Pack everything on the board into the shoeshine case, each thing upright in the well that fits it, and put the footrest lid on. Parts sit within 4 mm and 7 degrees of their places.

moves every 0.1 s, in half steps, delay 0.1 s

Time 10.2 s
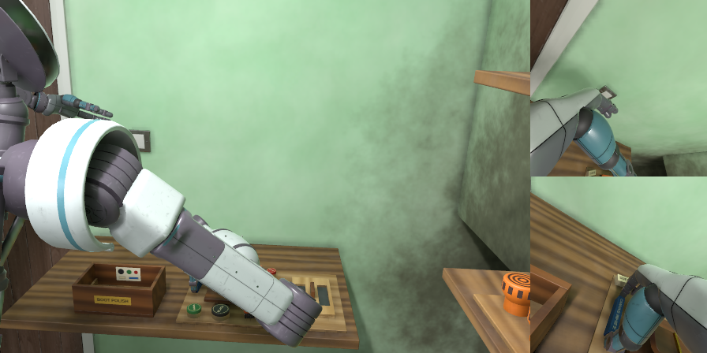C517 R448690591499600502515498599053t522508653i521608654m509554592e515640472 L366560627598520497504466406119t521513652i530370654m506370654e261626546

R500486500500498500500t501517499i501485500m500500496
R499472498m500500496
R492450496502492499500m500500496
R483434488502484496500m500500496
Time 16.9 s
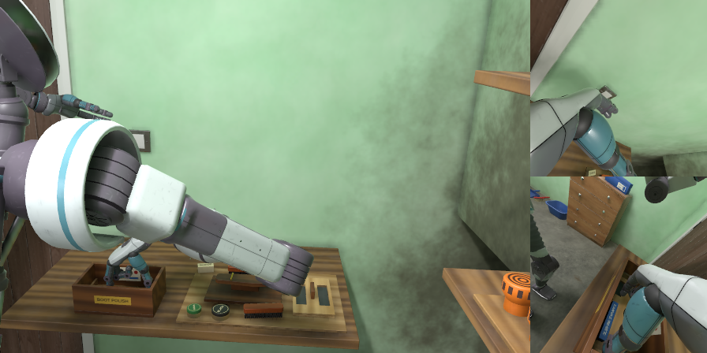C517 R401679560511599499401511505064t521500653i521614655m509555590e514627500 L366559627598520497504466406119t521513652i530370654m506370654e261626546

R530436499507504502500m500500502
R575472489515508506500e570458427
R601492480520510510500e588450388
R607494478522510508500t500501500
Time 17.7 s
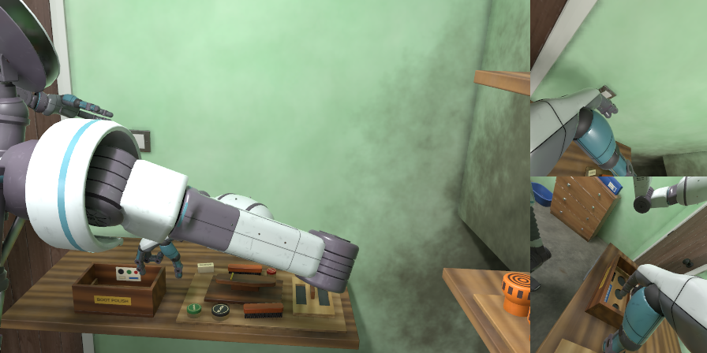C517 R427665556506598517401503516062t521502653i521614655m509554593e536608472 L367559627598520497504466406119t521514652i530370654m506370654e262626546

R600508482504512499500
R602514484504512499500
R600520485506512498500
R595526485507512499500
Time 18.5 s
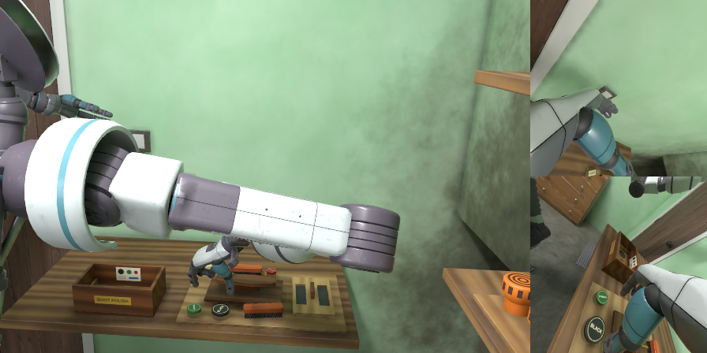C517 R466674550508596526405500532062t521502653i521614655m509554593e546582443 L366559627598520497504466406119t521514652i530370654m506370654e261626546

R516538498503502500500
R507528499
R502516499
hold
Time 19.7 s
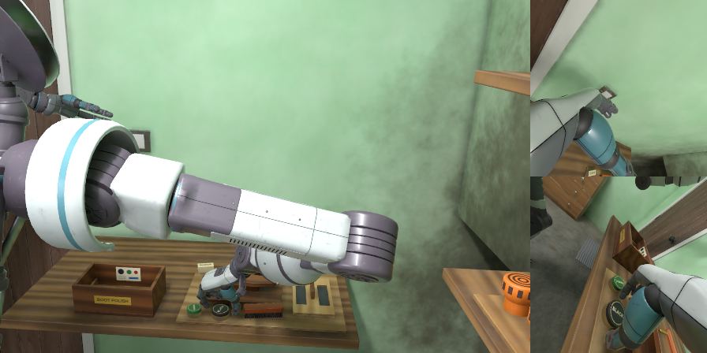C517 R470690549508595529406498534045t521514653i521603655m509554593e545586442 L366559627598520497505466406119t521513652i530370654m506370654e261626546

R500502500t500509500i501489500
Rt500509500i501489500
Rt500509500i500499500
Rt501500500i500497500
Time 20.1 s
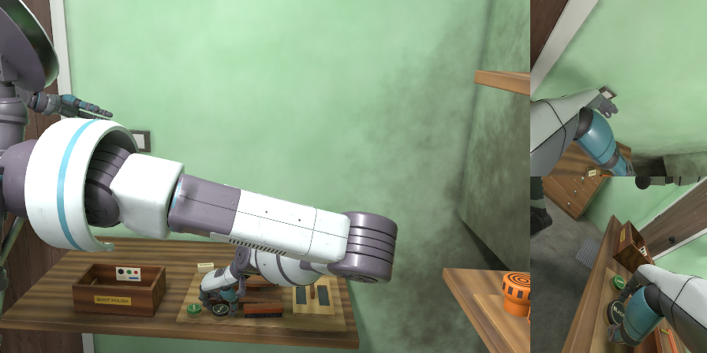C517 R470690549508595529406498534031t521522653i522593655m509554593e545587442 L366559627598520497505466406119t521514652i530370654m506370654e261626546

Rt501505499i501491499m500500497
Rt501510498i502484497m500499496
Rt501512498
R500498500t501515497i502484497m500500496
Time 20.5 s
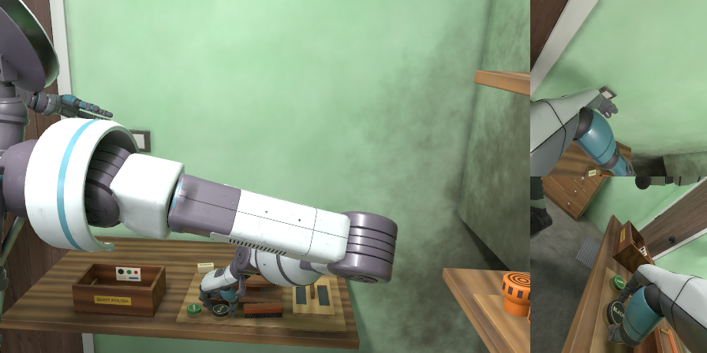C517 R470690549508595529406498534030t521522653i522591655m509554590e545587442 L366560627598520497505466406119t521514652i530370654m506370654e261626546

R500486500t501516498m500500496
R496470501500498500500m500500496
R484450505500494500500t501515498m500500496
R469436509498492501500
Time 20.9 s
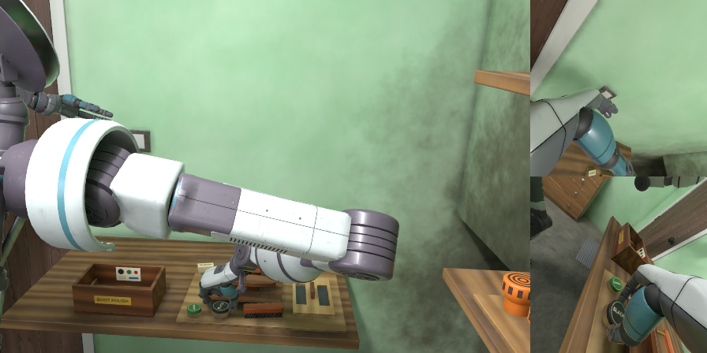C517 R470687549508595529406498533030t521522653i522590654m509554586e545585442 L367559627598520497504466406119t521513652i530370654m506370654e261626546

R448430515497486502500m500500496e500502523
R428432521497480502500e495524542
R411442526496474501500m500501497e490548559
R404454527494472499500
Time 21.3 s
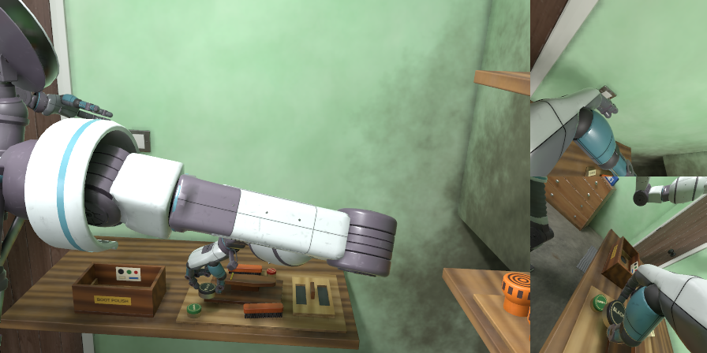C517 R458672552504596528402497522030t521522653i522590654m509554581e545586446 L366559627598520497505466406119t521514652i530370654m506370654e261626546

R400464528496472498500
R397470530496472498500
R394476530498472497500
R394482530499470498500
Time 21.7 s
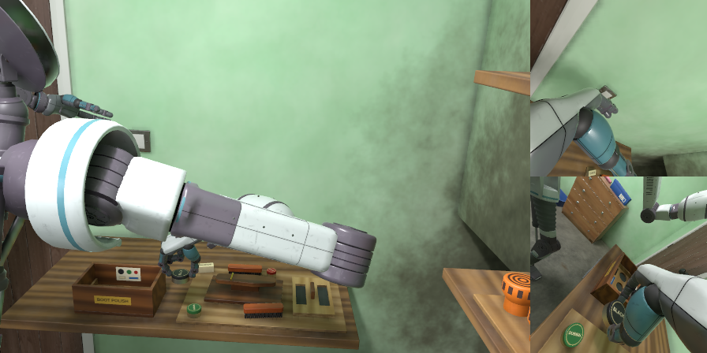C517 R437665558499597526400499501030t521522653i522590654m509555579e540600463 L367559627598520497505466406119t521514652i530370654m506370654e261626546

R395486528500470500500e448558606
R395488528500470503500e443550606
R394492530501468504500e438546602
R394496530501468507500
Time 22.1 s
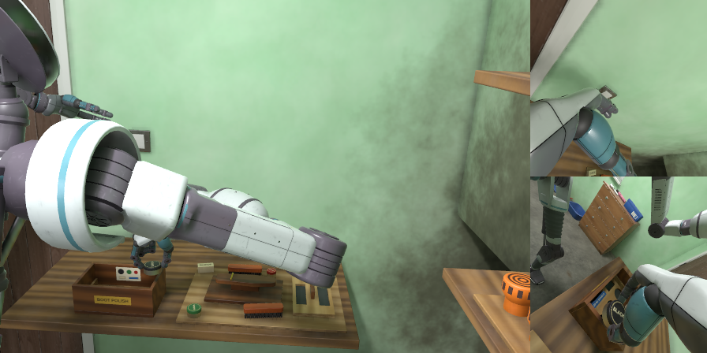C517 R415662564493597525402499479030t521522653i522590654m509555579e530613485 L366560627598520497505466406119t521513652i530370654m506370654e261626546

R397500530499468511500
R399502530497466515500
R407504530498468517500
R414508526497470515500
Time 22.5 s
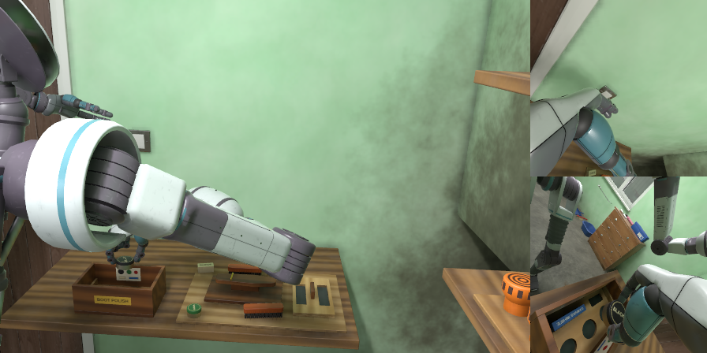C517 R393662571479596521411490456030t521522653i522590654m509555579e515622504 L366559627598520497505466406119t521514652i530370654m506370654e261626546

R428510521495476514500
R442510517496480511500
R460512511498486507500
R475512507500492503500
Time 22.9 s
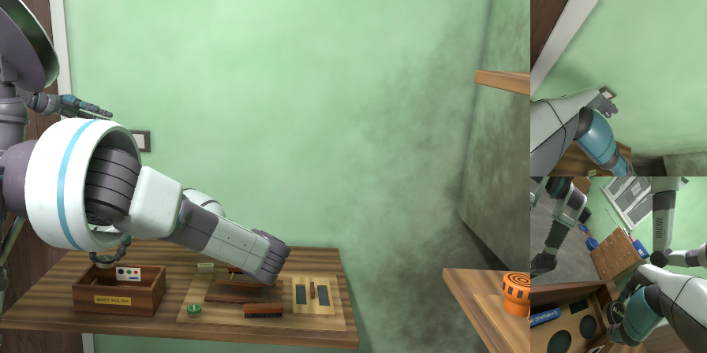C517 R378664575468594513421481442030t521522653i522590654m509555579e501629515 L366560627598520497505466406119t521514652i530370654m506370654e261626546

hold
hold
hold
R500500500
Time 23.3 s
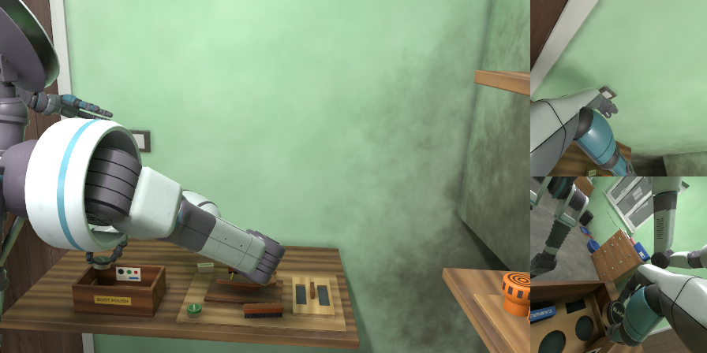C517 R376665575467594513422481441030t521522653i522590654m509555579e497630517 L366559627598520497504466406119t521514652i530370654m506370654e261626546

R500502500
R500514500e500500500
R500530500500498500500e499504496
R499548498t502516498i502486498m500501499e495514491
R500558497
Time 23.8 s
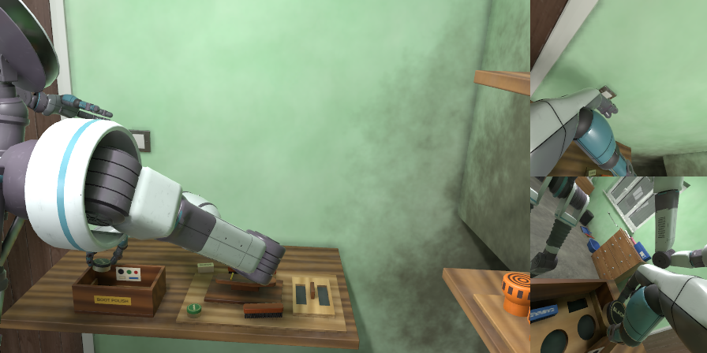C517 R376668575467594513422481440030t521522653i522590654m509555579e497631517 L366559627598520497505466406119t521513652i530370654m506370654e261626546

R500562497
R500556500
R500546500
R501536502
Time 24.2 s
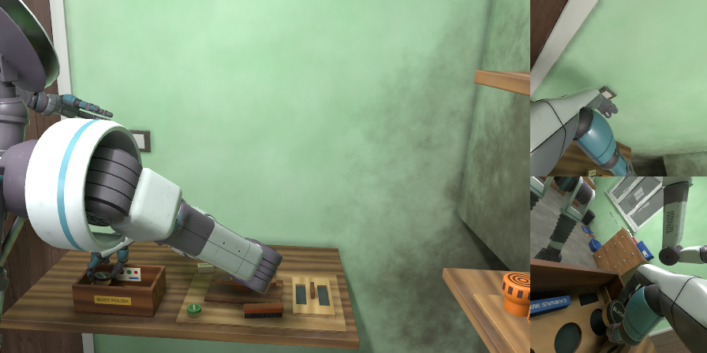C517 R376680575467594512423480440030t522523653i522591655m509556579e495635514 L366559627598520497505466406119t521514652i530370654m506370654e261626546

R500524500
R499516498
R501508502
R501506502502500499500
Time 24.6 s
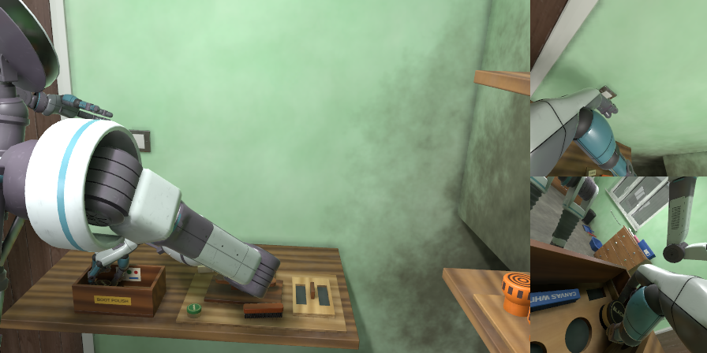C517 R376686575467594512422480440030t522523653i522591655m509556579e494638513 L366559627598520497505466406119t521513652i530370654m506370654e261626546

R500506500507500492500
R496508495512498486500
R494510495516498482500
R492512493514500482500
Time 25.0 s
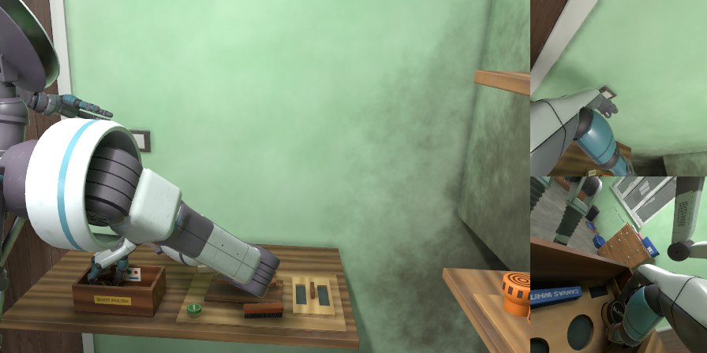C517 R376688575472594516422487439030t522523653i522591655m509556579e494637514 L366559627598520497504466406119t521513652i530370654m506370654e261626546

R495506497509502488500
hold
hold
hold
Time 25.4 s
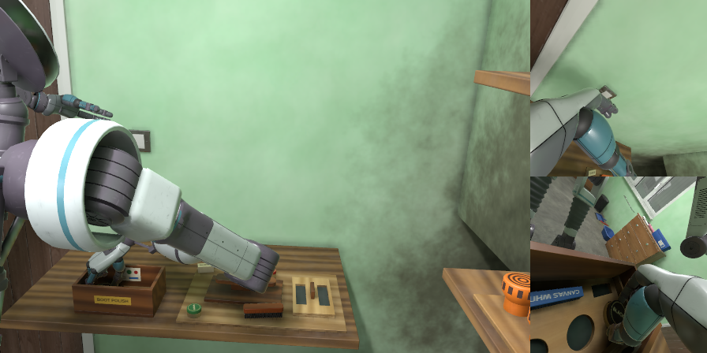C517 R375689574480595523421498439031t521522654i522590655m509556579e494636515 L366560627598520497504466406119t521513652i530370654m506370654e262626546

R500502500t501511498i501489498
R501504502t500504500i500496500
Rt500499500i500501500e501494504
hold
Rt501500500i500501500
Rt501499500i500501500
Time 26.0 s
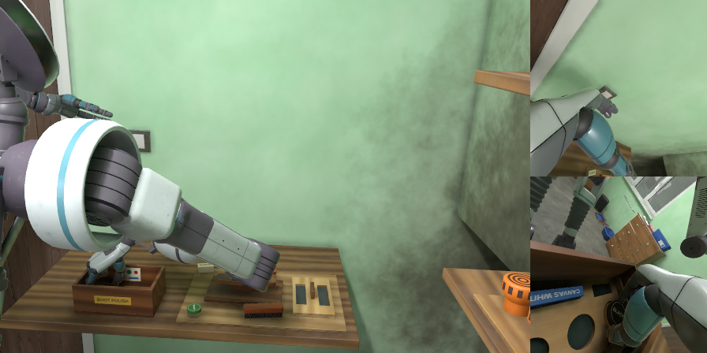C517 R376689574480595523421498439033t521520654i522592655m509556579e494635516 L366559627598520497505466406119t521514652i530370654m506370654e261626546

R501502502t501497500i500504500
R502500503t501493500i499509500m500499504
R502490503t501490500i499514500m500498508
R502476503t501487499i499517499m500498509
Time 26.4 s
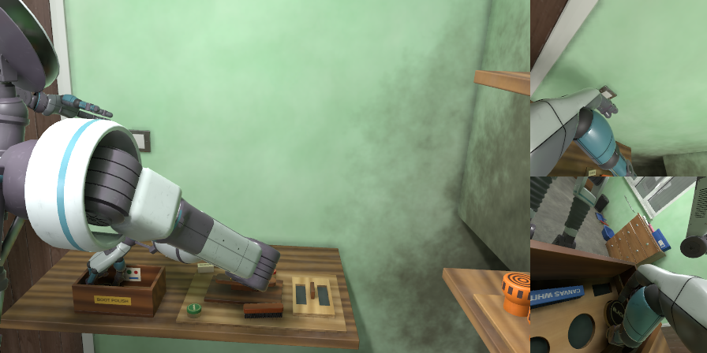C517 R376689575480595523421498439036t521518653i522593655m509556579e495635516 L366560627598520497504466406119t521513652i530370654m506370654e261626546

R503452500t500494500i498517499m500500509
R506432501i498516499
R512416499t497498500i498507499m500501504
R520408497t498499500i499500500
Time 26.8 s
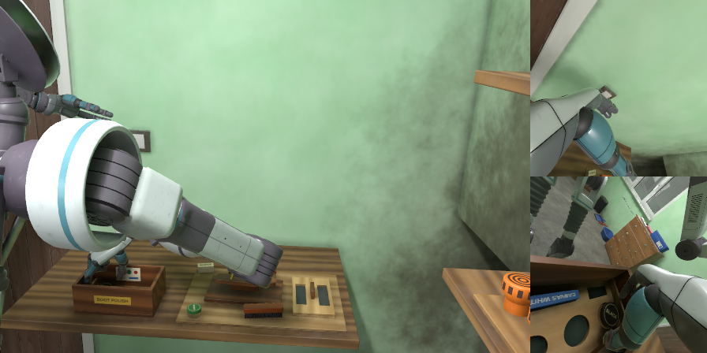C517 R377681575480595523421498439051t523510653i521609654m509554591e496632517 L366559627598520497504466406119t521514652i530370654m506370654e261626546

R543418487499510498500t498503500i500496501
R568440477500522497500t500509500i502490501m500500498
R588464467499530496500t501514499i502487500m500499496e585464434
R599478464498534497500t500498500i500499500m500500501e588462421
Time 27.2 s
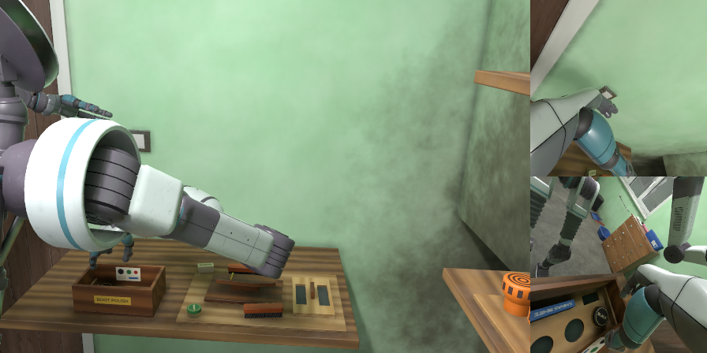C517 R385665572483595525417499445047t521513654i521607655m509555592e505625514 L366560628598520497504466406119t521513652i530370654m506370654e261626546

R601490464496534498500i499503500
R601500464496534498500
R601502467497534500500
R601506467497534500500
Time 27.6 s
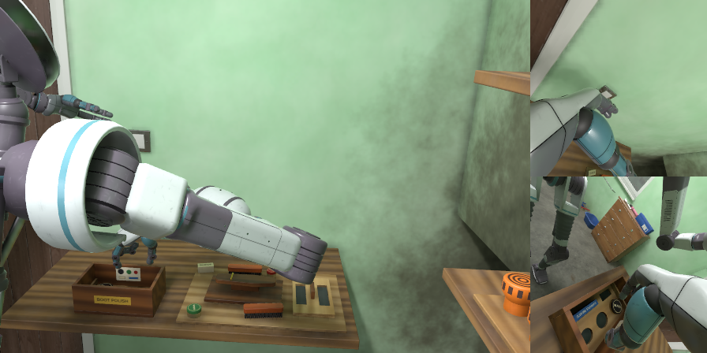C517 R406662565491596526406500467047t521512654i521605655m509555593e523617495 L366559627598520497504466406119t521514652i530370654m506370654e261627546

R601512467498534501500
R600518465501532502500
R599526464502532503500
R595534466502532503500
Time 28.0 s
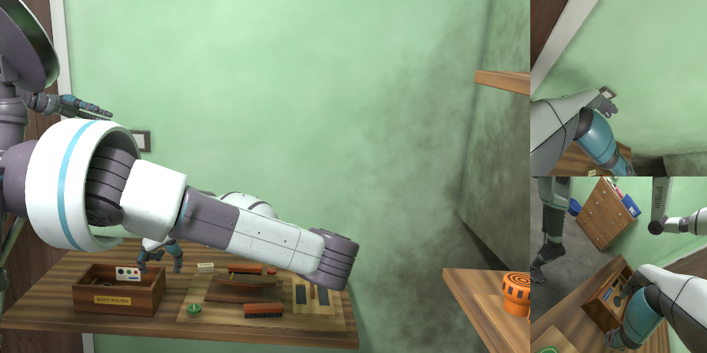C517 R427665558497596527400499491048t521511654i521605655m509555593e536607472 L366559627598520497504466406119t521513652i530370654m506370654e261626546

R586544471502528503500
R574550475502524503500
R555554483501518502500
R536552487502512499500e506482475
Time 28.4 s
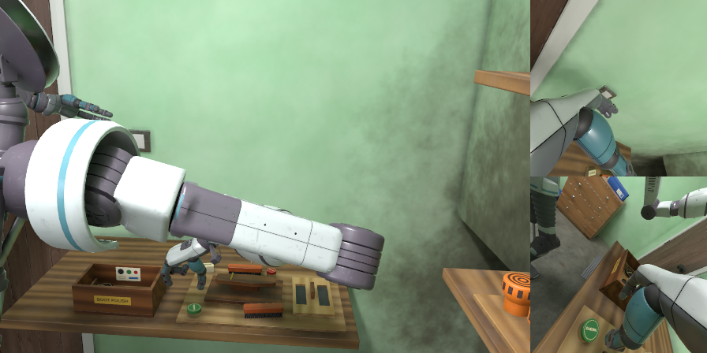C517 R445673552500596529401497512048t521511654i521605655m509555593e543596453 L366559627598520497504466406119t521514652i530370654m506370654e261626546

R518544494
R509530498
R502518499500500500500
hold
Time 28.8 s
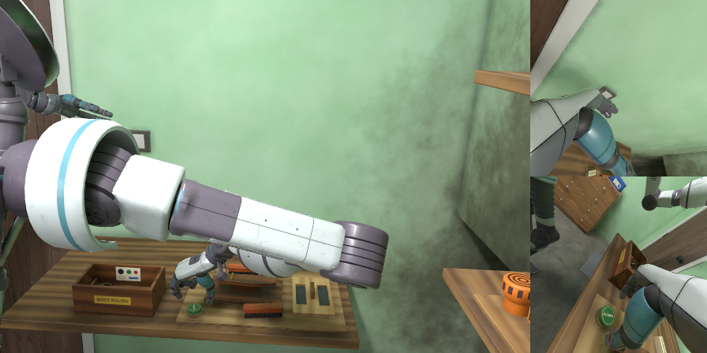C517 R451682550502596529401497517048t521511654i521605655m509555593e543594450 L366559627598520497505466406119t521513652i530370654m506370654e261626546

hold
hold
R498520501t500502500i500499500
R498540501503502500500t500505500i500496500
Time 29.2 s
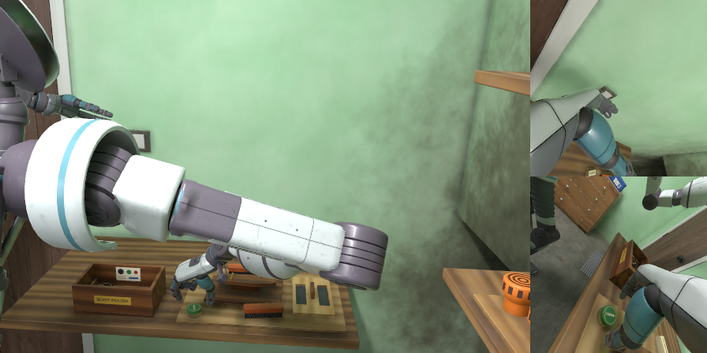C517 R451683550502596529401497517048t521511654i521605655m509555593e543595450 L366559627598520497504466406119t521513652i530370654m506370654e261626546

R498540501t500509500i500492500
R498524501t500511500i500490500
R500512500t500511500i501489500
Rt500510500i501489500
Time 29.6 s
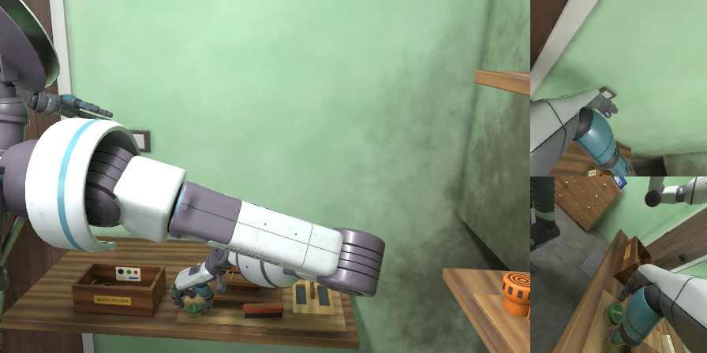C517 R450690550502595530402496518034t521521654i521596655m509555593e542598450 L366559627598520497505466406119t521514652i530370654m506370654e261626546

R501502502t500509500i501489500
Rt500510500
Rt500501499i500497499
Rt501506498i501492498m500500497
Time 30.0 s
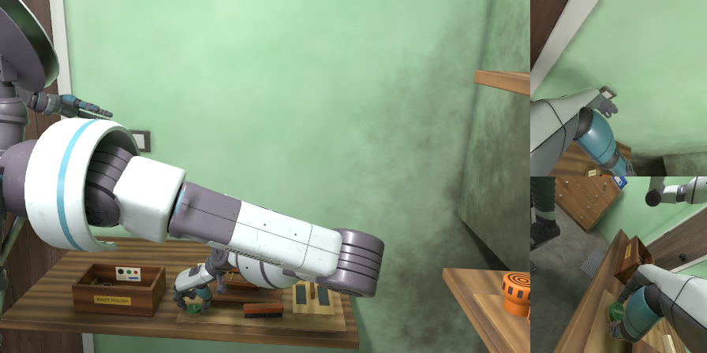C517 R450690550502595530402497518023t521528654i522588655m509555593e542598451 L366559627598520497504466406119t521513652i530370654m506370654e261626546

Rt501511497i502486497m500499496
R500498500t502514497
R499486498t501515497i502486497m500500496
R497468500i502486497m500500496
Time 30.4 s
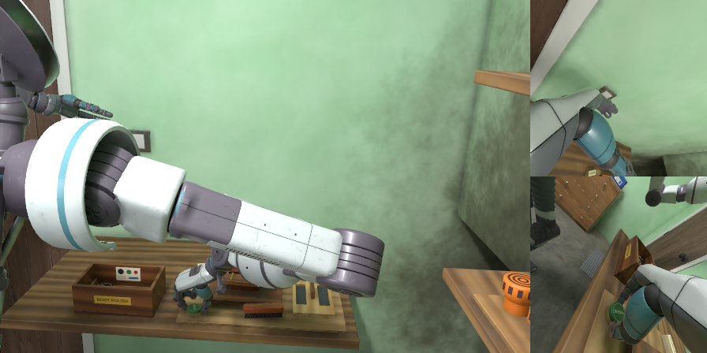C517 R450690550502595530402497518022t521528653i522586655m509554589e542598451 L366560627598520497504466406119t521514652i530370654m506370654e261626546

R488446504500496500500m500500496
R476428508499494498500m500500496
R456420519498490497500
R437420526498486494500t502515497m500500496
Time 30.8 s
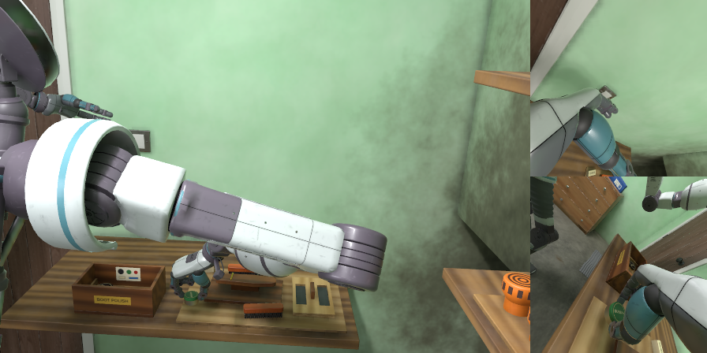C517 R447678551502595530401498515022t521528653i522586655m509554584e543596451 L366559627598520497504466406119t521513652i530370654m506370654e261626546

R422428533498480494500
R411440536498478494500m500501497e468552599
R403456538496476495500e457556614
R398466542498476494500
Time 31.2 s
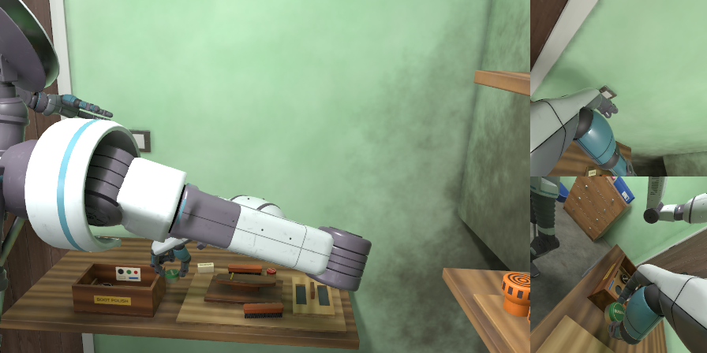C517 R431664558502596530400502501022t521528653i522586655m509555580e539604466 L366560627598520497505466406119t521513652i530370654m506370654e261626546

R396476543501474494500
R395486541502474493500
R398498539504476492500
R404506537504478489500
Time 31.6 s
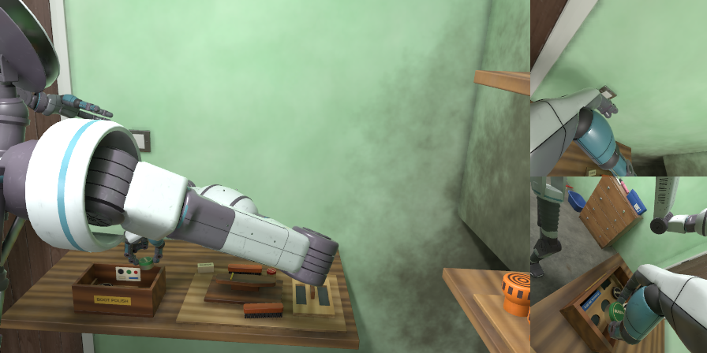C517 R409660567501595530402507482022t521528653i522586655m509555579e526615491 L366560627598520497505466406119t521513652i530370654m506370654e261626546

R421514532503482490500
R437520524502486493500
R463522514502492496500
R481522505
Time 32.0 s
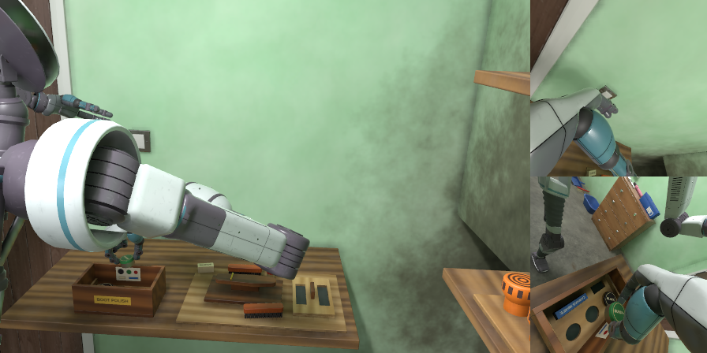C517 R394664573503595532405513471022t521528653i522586655m509555579e512622509 L366560627598520497505466406119t521513652i530370654m506370654e261626546

R494512502
hold
R500500500
hold
R500502500502500499500
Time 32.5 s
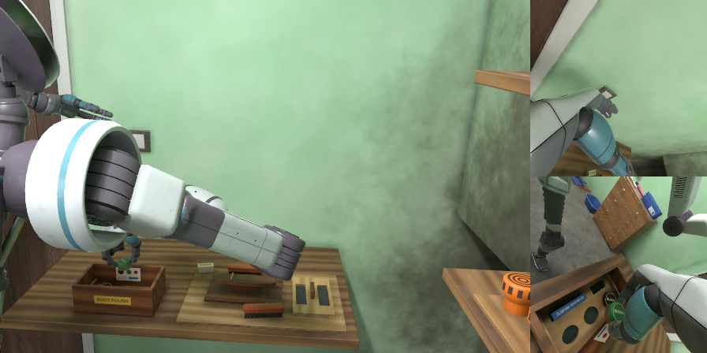C517 R393666574503595532406514470022t521528653i522586655m509555579e509623510 L366559627598520497505466406119t521513652i530370654m506370654e261626546

R502514499
R502528499
R503548498502500499500
R503560498e501514484
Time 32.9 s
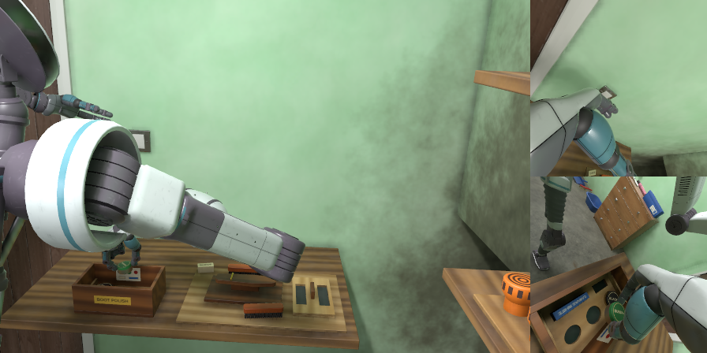C517 R393670574504594533406514470022t521528653i522586655m509555579e509625510 L366560627598520497504466406119t521514652i530370654m506370654e261626546

R502564496
R500556500503500500500
R500546500
R500534500
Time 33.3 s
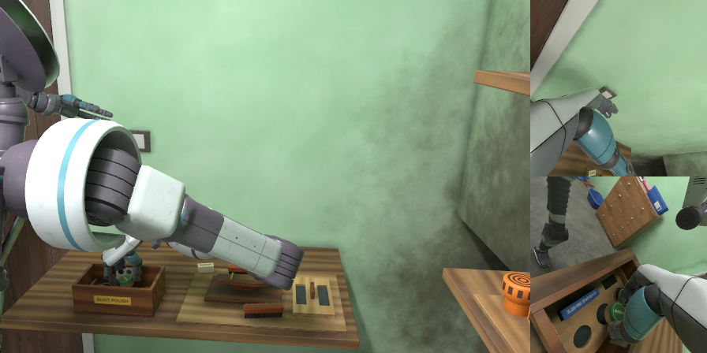C517 R393682573504594534406515470022t521528653i522586655m509555579e509628506 L366560627598520497505466406119t521513652i530370654m506370654e261626546

R500524500
R500516500
R499510498
R499506498
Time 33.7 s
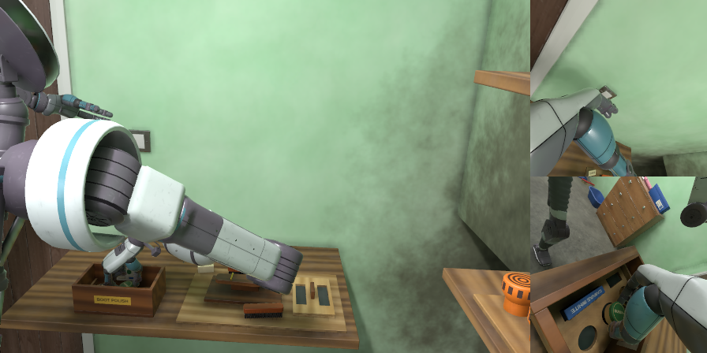C517 R393687573504594534406515470022t521528653i522586655m509555579e508630505 L366559627598520497505466406119t521513652i530370654m506370654e261626546

R500506500497500510500
R504508502494500518500
R510510503493500523500
R511508504494500522500
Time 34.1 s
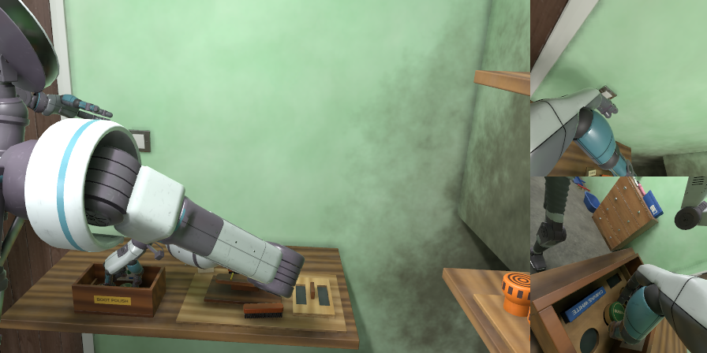C517 R393688573497595532405507470022t521528653i522586655m509555579e509631503 L366560627598520497504466406119t521514652i530370654m506370654e261626546

R507506502495500514500
hold
R498500501
hold
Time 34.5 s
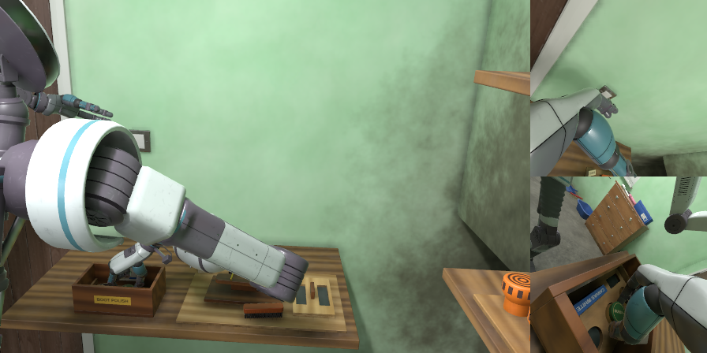C517 R394689574489595529405498470022t521528653i522586655m509555579e511632499 L366559627598520497505466406119t521514652i530370654m506370654e261626546

Rt503514497m500501499
hold
Rt501507499i501493499
R499502498t499500500i500499500m500499501
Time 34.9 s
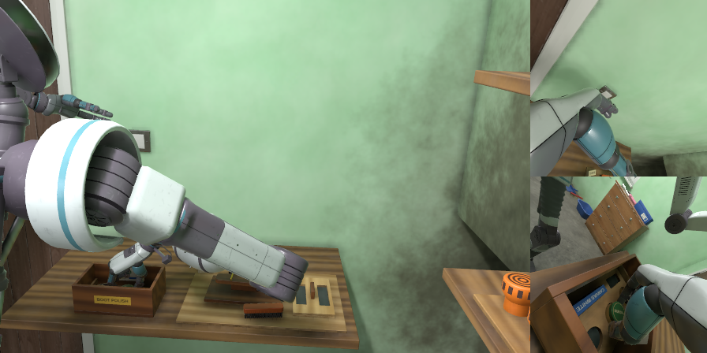C517 R394689574489595529405498470023t522528653i522587655m509556579e511632499 L366559627598520497504466406119t521513652i530370654m506370654e261626546

Rt499499500i500501500
hold
Rt500499500i500501500
Rt500498500
R498500501t500494500i499505500
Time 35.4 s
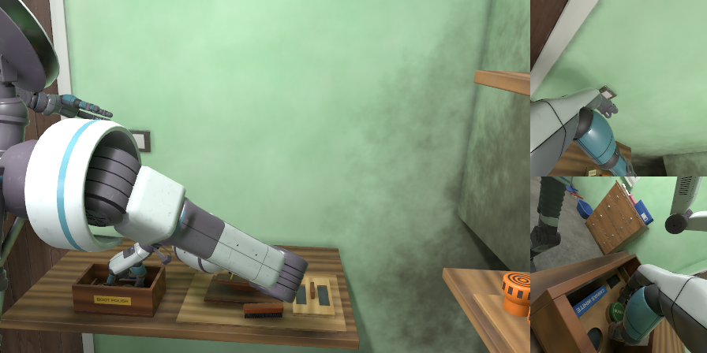C517 R394690573489595529405498470025t521527653i522589655m509555580e511632499 L366559627598520497504466406119t521513652i530370654m506370654e261626546

R497500500t501490500i499509499m500499506
R494494499t501486500i499511499m500500507
R496482498t501484500i500511500m500500507
R496464498t500487500i500510500m500500507
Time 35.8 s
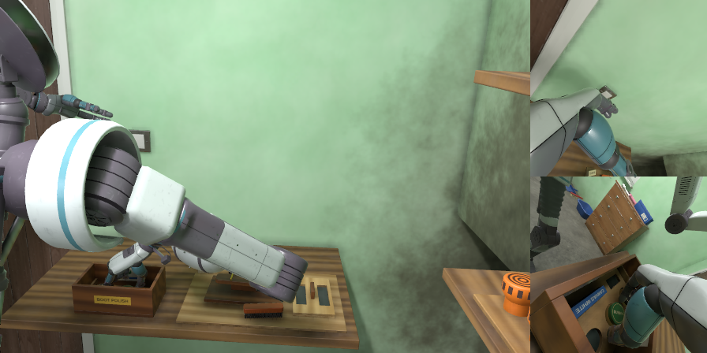C517 R393689573489595529405498470038t521518653i521597654m509554584e510632499 L366560627598520497504466406119t521513652i530370654m506370654e261626546

R495446497t500491500i500513500m500500506
R494428495t500497500i500511500
R494412492i500506500
R511416504i500499500
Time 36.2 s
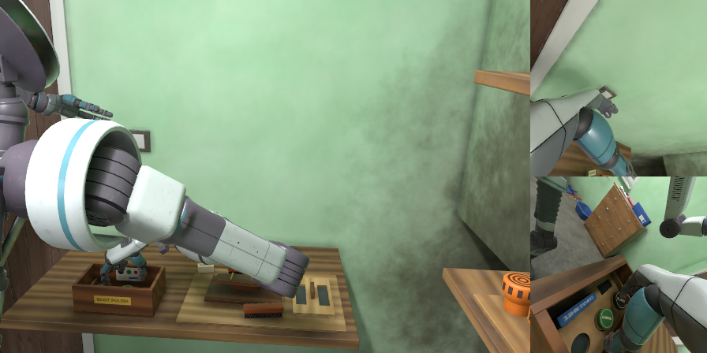C517 R392679573489595529405498470058t522504653i521611654m509555592e512629501 L366559627598520497504466406119t521513652i530370654m506370654e261626546

R539436528496502498500m500500501
R567462550495504497500i500498500
R579482562495504497500e522464506
R582496566496506495500e518468504
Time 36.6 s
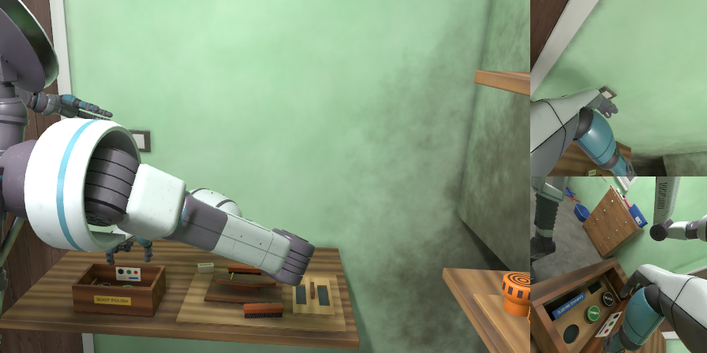C517 R399665577491595528404499471057t522505653i521611654m509555593e515622504 L366559627598520497504466406119t521514652i530370654m506370654e261626546

R582502566498506494500
R580506564499506496500
R582510563499506496500
R582514563499506496500
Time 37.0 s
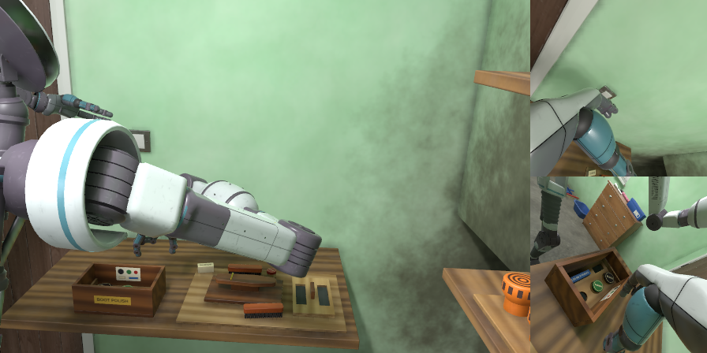C517 R416665590494596527403501475057t522505653i521611654m509555593e518617504 L366559627598520497505466406119t521513652i530370654m506370654e261626546

R582516566498504497500
R580524564494504499500
R580528564493504501500
R576534558491504502500e486496524
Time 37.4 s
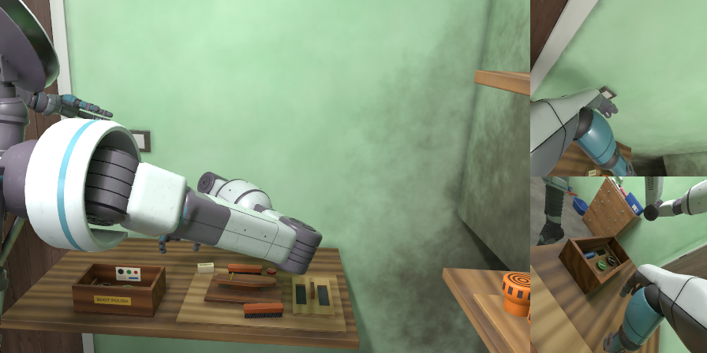C517 R433668604496597524403501478057t522505653i521611654m509555593e518616505 L366559627598520498505466406119t521514652i530370654m506370654e261626546

R569536555491502502500e482496529
R557540544493502501500
R540544532494502499500
R526538520496502498500
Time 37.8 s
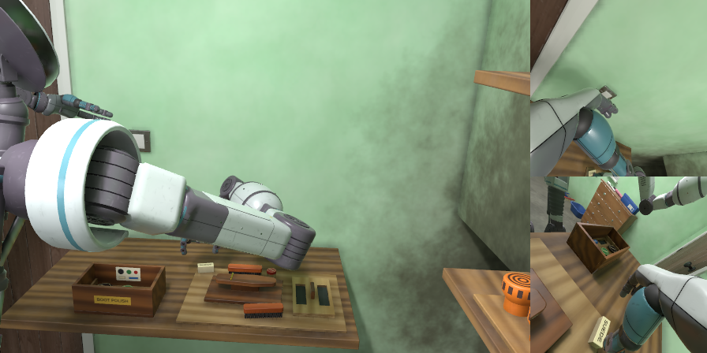C517 R448676614494598518402497479057t522505653i521611654m509555593e514616511 L366560627598520498505466406119t521514652i530370654m506370654e261626546

R511530511
R505520503
R502510499
R500502500
